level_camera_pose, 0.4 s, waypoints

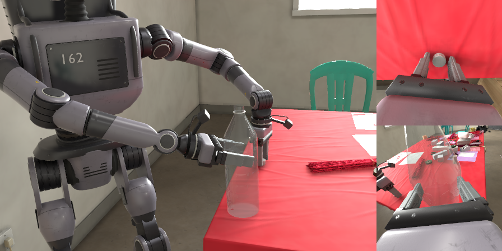R 124 417 966, 95 27 13, 14 -1 -99, 85. L 223 565 1261, 0 100 -1, -48 -1 -88, 46. Camera 583, -1 32 95, 100 5 0
R531604492595527513514499401085 L556641565500600499452499412046

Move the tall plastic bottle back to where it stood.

R531604492595527513514499401083 L551605555509598485441493420046
